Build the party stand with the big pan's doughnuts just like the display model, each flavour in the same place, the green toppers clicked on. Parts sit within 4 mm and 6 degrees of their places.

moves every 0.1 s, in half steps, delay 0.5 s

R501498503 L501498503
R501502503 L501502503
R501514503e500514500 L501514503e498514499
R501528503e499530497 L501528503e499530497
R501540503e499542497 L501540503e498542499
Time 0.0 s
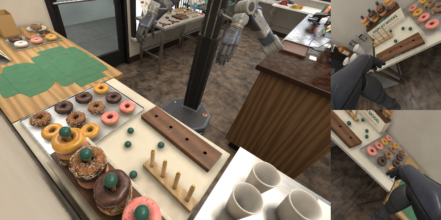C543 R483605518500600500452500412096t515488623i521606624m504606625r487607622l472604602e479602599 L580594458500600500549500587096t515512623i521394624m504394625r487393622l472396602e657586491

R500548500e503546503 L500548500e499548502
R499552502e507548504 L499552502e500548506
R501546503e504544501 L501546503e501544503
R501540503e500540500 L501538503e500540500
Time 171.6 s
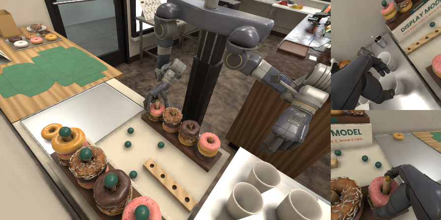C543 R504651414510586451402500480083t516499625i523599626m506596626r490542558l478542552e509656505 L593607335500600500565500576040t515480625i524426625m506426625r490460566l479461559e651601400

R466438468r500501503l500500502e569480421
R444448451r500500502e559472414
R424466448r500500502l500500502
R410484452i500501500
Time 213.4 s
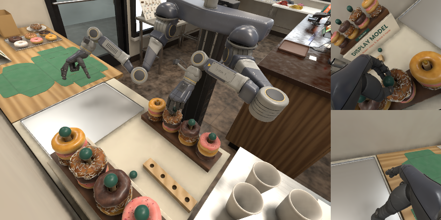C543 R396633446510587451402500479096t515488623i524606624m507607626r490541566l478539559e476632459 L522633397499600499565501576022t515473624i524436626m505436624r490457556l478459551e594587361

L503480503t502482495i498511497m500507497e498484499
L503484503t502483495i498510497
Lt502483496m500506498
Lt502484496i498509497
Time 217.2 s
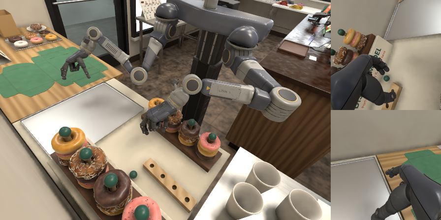C543 R396633446510587451402500479096t515488623i524606624m507607626r490541566l478539559e476632458 L502634365499598479598505521052t515487625i524420626m506420625r490460566l478461559e605587362

L468542450487528500500
L475532460492522499500
L483522474494516498500
L494510487
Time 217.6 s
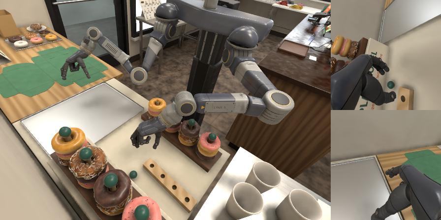C543 R396633446510587451402500479096t515488623i524606624m507607626r490541566l478539559e476632458 L495643353494596472600504493052t515487625i524420626m506420625r490460566l479461559e600590362

hold
L502498501
hold
L500502500t500495500i500505500m500504500
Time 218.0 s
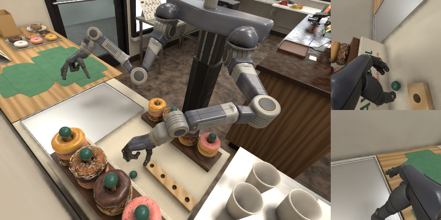C543 R396633446510587451402500479096t515488623i524606624m507607626r490541566l478539559e476632458 L486653340488593466595501469052t515487625i524420626m506420625r490460566l479461559e592596362

L497518495m500505500
L495534490497502501500t500495500i500506500m500505500
L495540488t500495500i500506500m500505500
L498536487500500500500t500495500i500506500m500505500
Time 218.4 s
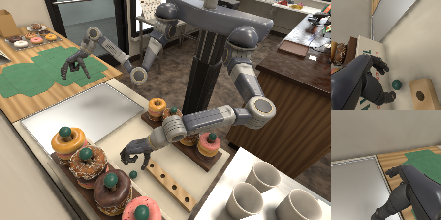C543 R396633446510587451402500479096t515488623i524606624m507607626r490541566l478539559e476632458 L485655338487593465594500466052t515487625i524420626m506420625r490460566l479461559e591598362

L499526491t500495500i500507500m500505500e486510504
L499516496t500495500i500507500m500505500
L501506498t500495500i500507500m500505500
Lt500494500i500507500m500505500
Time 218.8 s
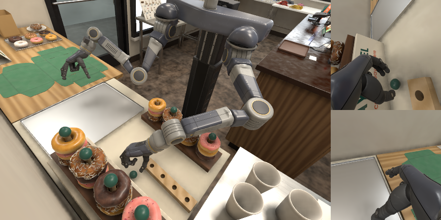C543 R396633446510587451402500479096t515488623i524606624m507607626r490541566l478539559e476632458 L484659337487593465594500465042t515482625i524425626m506425625r490460566l479461559e589601363

Lt500499499i499501499m500505500
Lt501495499i499504499m500501500
Lt501490497i499506498m500502498r500500498l500500499
L501496503t501488498m500502498r500500497l501500497
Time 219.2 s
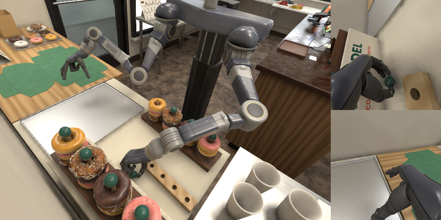C543 R396633446510587451402500479096t515488623i524606624m507607626r490541566l478539559e476632458 L484665334487593465594500465029t515476625i524433626m506431625r490460566l479461559e587604364

L501478504t501491499i499505499
L503454509500498500500t501492499r500500497l501500497
L509438532500492500500i499506498r500500497
L516432555500488500500l500499498e527446488
